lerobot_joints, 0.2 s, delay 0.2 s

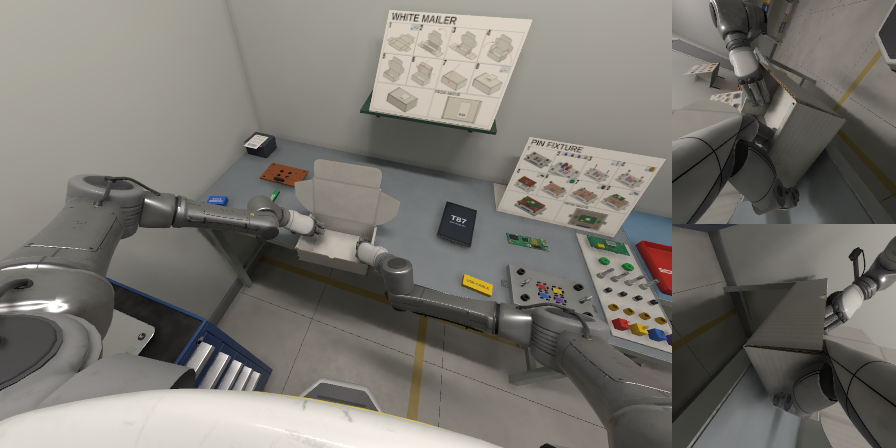R joints 36 31 -82 88 -26 -39 24, 620 -38 830, 74 -22 -63, 25 97 -4, 5, tips 18 46 134, 25 67 134, 7 68 135, -11 69 131. L joints 55 54 -93 93 73 -9 -52, 654 209 835, 51 -1 -86, 8 100 4, 48, tips 14 -22 134, 29 -88 137, 7 -85 137, -12 -87 129. Torso joints 857. Base. Head 10 50. Camera 131 14 1551, 63 11 -77, 17 -99 0
{"right_j1.pos": 35.9, "right_j2.pos": 31.4, "right_j3.pos": -81.5, "right_j4.pos": 88.4, "right_j5.pos": -25.6, "right_j6.pos": -39.1, "right_j7.pos": 24.0, "right_grip.pos": 5, "right_thumb_x.pos": 17.8, "right_thumb_y.pos": 46.0, "right_thumb_z.pos": 134.0, "right_index_x.pos": 24.8, "right_index_y.pos": 66.7, "right_index_z.pos": 133.8, "right_middle_x.pos": 6.6, "right_middle_y.pos": 68.4, "right_middle_z.pos": 134.7, "right_ring_x.pos": -11.4, "right_ring_y.pos": 68.8, "right_ring_z.pos": 131.2, "left_j1.pos": 54.8, "left_j2.pos": 53.6, "left_j3.pos": -92.7, "left_j4.pos": 92.7, "left_j5.pos": 73.3, "left_j6.pos": -9.1, "left_j7.pos": -52.0, "left_grip.pos": 46, "left_thumb_x.pos": 13.9, "left_thumb_y.pos": -22.5, "left_thumb_z.pos": 134.2, "left_index_x.pos": 28.9, "left_index_y.pos": -87.5, "left_index_z.pos": 137.5, "left_middle_x.pos": 7.1, "left_middle_y.pos": -85.3, "left_middle_z.pos": 136.7, "left_ring_x.pos": -11.8, "left_ring_y.pos": -87.3, "left_ring_z.pos": 128.8, "t1.pos": 857.4, "forward.pos": 0.0, "left.pos": 0.0, "turn_left.pos": 0.0, "pan.pos": 9.7, "tilt.pos": 50.4}

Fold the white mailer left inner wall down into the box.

{"right_j1.pos": 34.9, "right_j2.pos": 31.0, "right_j3.pos": -80.9, "right_j4.pos": 87.3, "right_j5.pos": -28.1, "right_j6.pos": -38.6, "right_j7.pos": 24.6, "right_grip.pos": 0, "right_thumb_x.pos": 18.8, "right_thumb_y.pos": 61.7, "right_thumb_z.pos": 127.8, "right_index_x.pos": 24.3, "right_index_y.pos": 61.6, "right_index_z.pos": 132.1, "right_middle_x.pos": 6.4, "right_middle_y.pos": 64.5, "right_middle_z.pos": 133.6, "right_ring_x.pos": -11.4, "right_ring_y.pos": 65.1, "right_ring_z.pos": 130.4, "left_j1.pos": 58.6, "left_j2.pos": 48.0, "left_j3.pos": -85.5, "left_j4.pos": 79.6, "left_j5.pos": 114.9, "left_j6.pos": -34.4, "left_j7.pos": -79.7, "left_grip.pos": 42, "left_thumb_x.pos": 13.7, "left_thumb_y.pos": -22.9, "left_thumb_z.pos": 134.2, "left_index_x.pos": 25.3, "left_index_y.pos": -79.2, "left_index_z.pos": 137.5, "left_middle_x.pos": 6.8, "left_middle_y.pos": -85.8, "left_middle_z.pos": 136.3, "left_ring_x.pos": -11.8, "left_ring_y.pos": -86.7, "left_ring_z.pos": 128.9, "t1.pos": 857.2, "forward.pos": 0.0, "left.pos": 0.0, "turn_left.pos": 0.0, "pan.pos": 9.8, "tilt.pos": 50.3}
